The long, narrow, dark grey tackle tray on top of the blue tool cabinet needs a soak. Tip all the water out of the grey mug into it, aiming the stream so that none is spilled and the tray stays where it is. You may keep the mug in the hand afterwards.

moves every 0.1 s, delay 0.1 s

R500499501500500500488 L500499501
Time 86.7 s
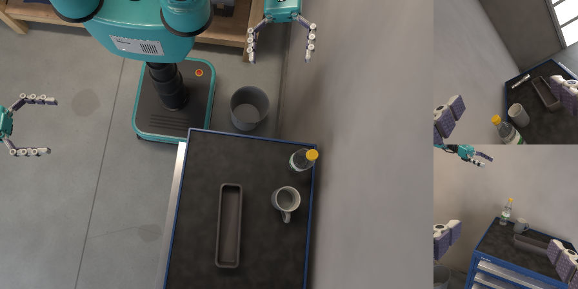C579 R397681295599512501502492400116e363606359 L535665331493514401406531511116e472586399

R508500499500501501500
R521503496501503502500
R538507492502505504500
R553511489503507505500
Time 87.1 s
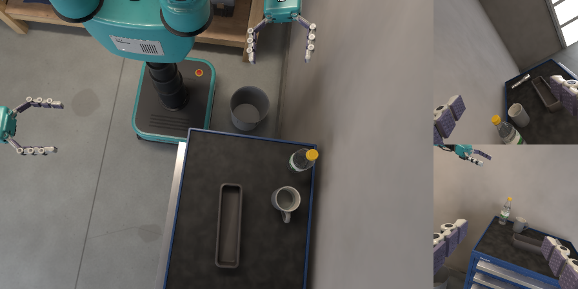C579 R401682294599513500501493400104e364605359 L535665330493514401406531511116e472586399

R563513487503508506500 L501499502
R567513486503509506500
R568514485503509507500 L500498502
R568513485503510507500
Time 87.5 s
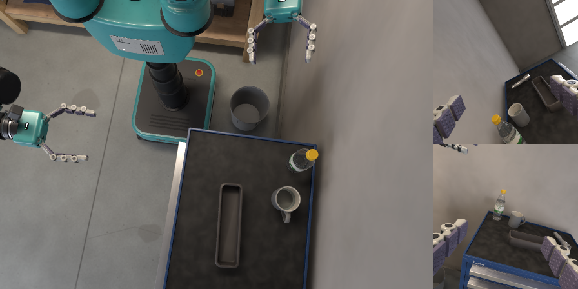C579 R421687289598520492493496400104e372603359 L535665331493514401406531511116e472586399

R569513485503510507500
R569513485503510507500
R569513485503510507500
R568513486503510507500
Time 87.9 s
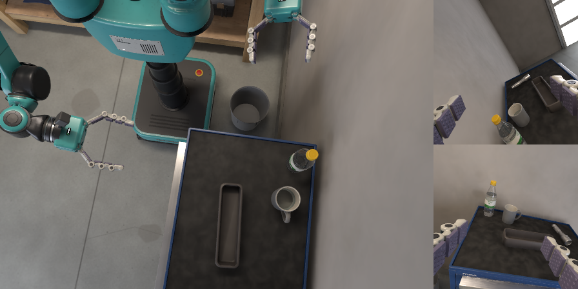C579 R444692284595528483483499402104e383602360 L535665331493514401406531511116e471586399

R568513486503510507500
R568513486502510507500
R568513485502510507500
R568513485503510506500
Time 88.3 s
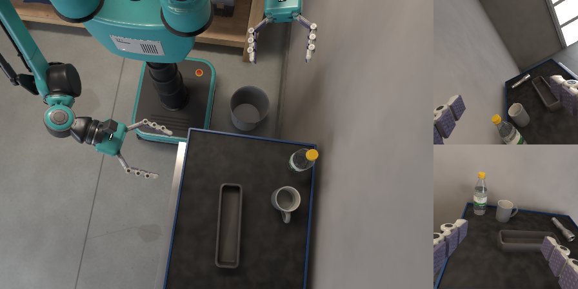C579 R466697279590536474472500404104e394602360 L536665331493514401406531511116e471586399

R568513485503510506500
R568513485503509506500
R568513484503509507500
R568514484503509507500
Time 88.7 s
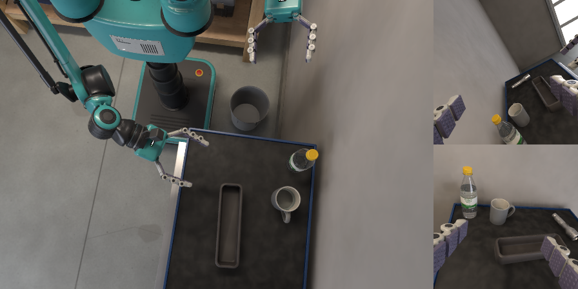C579 R489702274584543467463502407104e406605360 L536665331493514401406531511116e471586399

R568514484502509506500
R568514484502509506500
R567515484502509506500
R567515484503509506500
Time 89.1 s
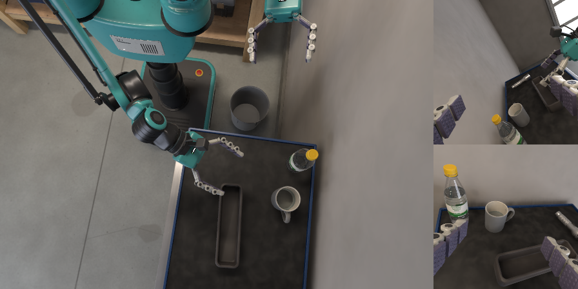C579 R511707268577551461454501411104e418611358 L536665331493514401406531511116e471586399

R567516483503509506500
R567516483503509506500
R561515484502508505500
R551512487501507504500
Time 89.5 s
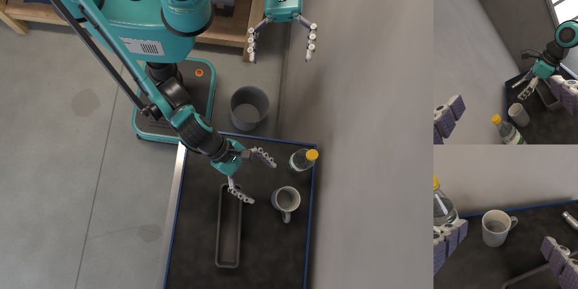C579 R533713263569558456445501416104e431620357 L536665331493514401406531511116e471586399

R535508491501505503500
hold
hold
hold
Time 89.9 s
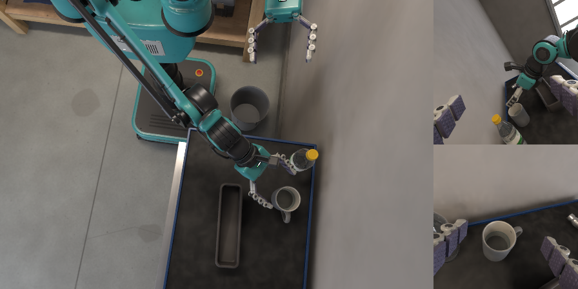C579 R545717259564561453441500419104e439630356 L536665331493514401406531511116e471586399

hold
R500498501
hold
hold
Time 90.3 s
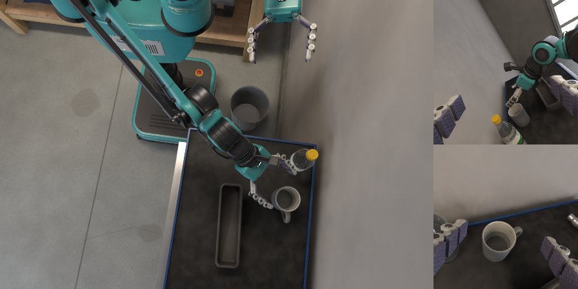C579 R545717259564560453441500419104e439630355 L536665331493514401406531511116e471586399

R499497502
R498496502
hold
R499497502
hold
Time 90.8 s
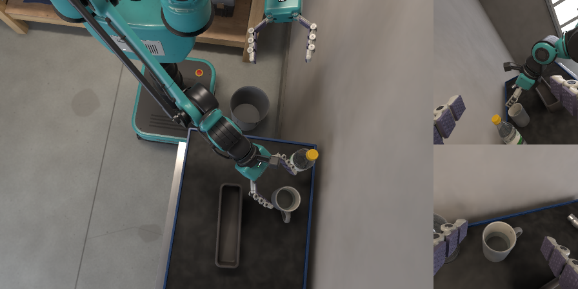C579 R545716260564560453441500419104e439630356 L536665331493514401406531511116e471586399

hold
R499500501 L499500502e504502500
R499506501e501510499 L499506502e504508500
R499515501e501519499 L499515502e505516500
R499524501e502527499 L499525501e509523499
R499531501e502532498 L499531501e514527499
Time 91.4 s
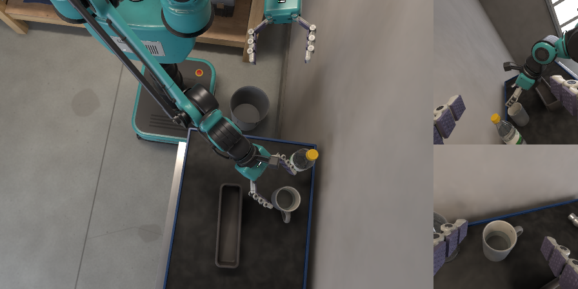C579 R545718260564560453441500419104e439632356 L536667331493514401406531511116e472588399

R499530501e502532498 L499531501e511528499
R499527502e501530499 L499528502e506528500
R499525502e501529500 L498526502e502528500
R499523502e501528500 L498523502e498528500
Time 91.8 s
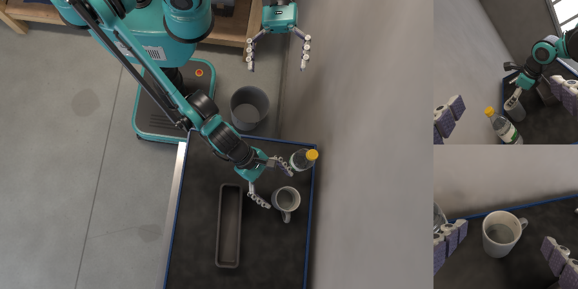C579 R545729259564560453441500419104e439642355 L536678330493514401406531511116e474597399

R499518501e500526501 L498518502e491527501
R499510501 L499510501e492518501
Le496510500
hold
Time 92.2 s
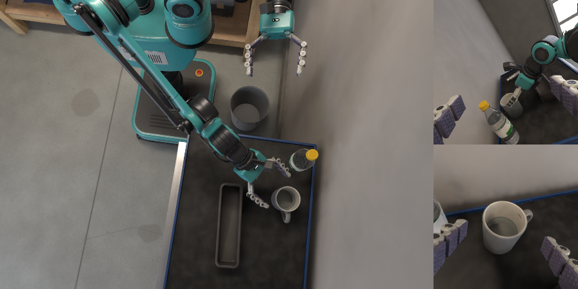C579 R545736260564560453441500419104e439649356 L536685331493514401406531511116e471606399

hold
hold
R504507498
R510516494
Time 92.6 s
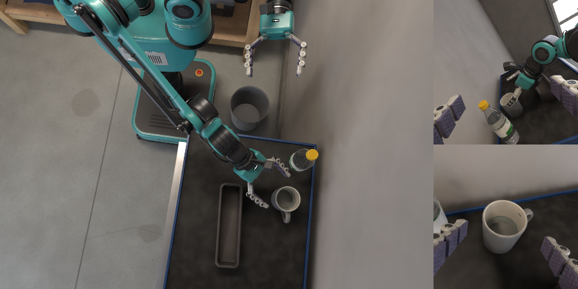C579 R545736260564560453441500419104e439650356 L536685331493514401406531511116e471606399

R516526490
R519532488
R519532489
R517528490
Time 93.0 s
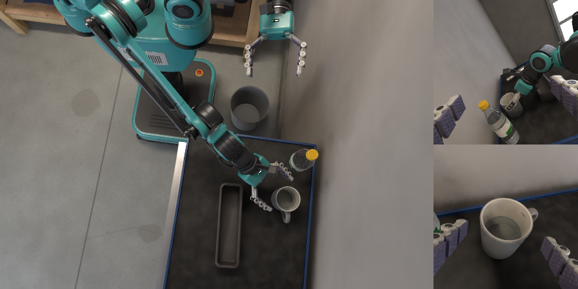C579 R549743257564561453441500419104e442658353 L536685330493514401406531511116e471606399

R513521492
R508514494
R504508497
hold
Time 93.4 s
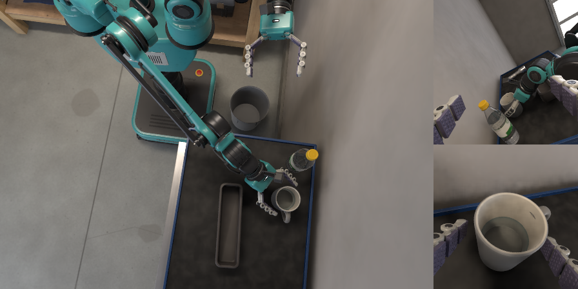C579 R555752253564560453441500419104e446669350 L536685330493514401406531511116e471606399

hold
R499498501499500500460
R499498501499500500460
R499498501499500500460
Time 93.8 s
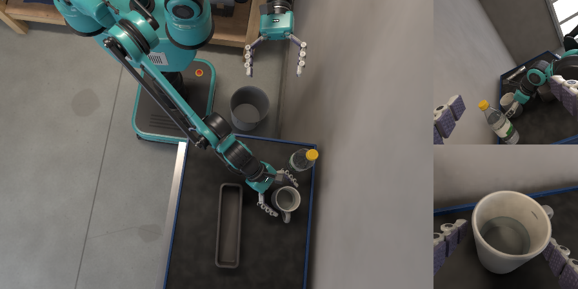C579 R555753253564560453441500419104e446671350 L536685331493514401406531511116e471606399

R499498501500500499460
R499498502500500499460
R499498501500500500490
R499498501500500500490
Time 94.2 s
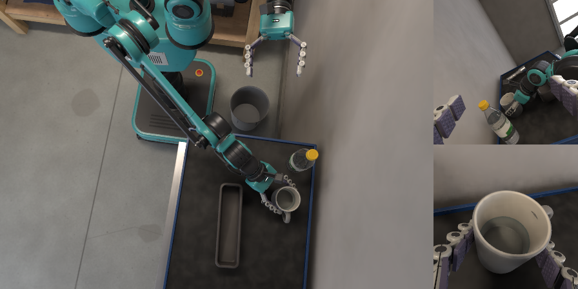C579 R555753253565560453441500419075e446671350 L536685331493514401406531511116e471606399

R499498501500500500490
hold
hold
hold
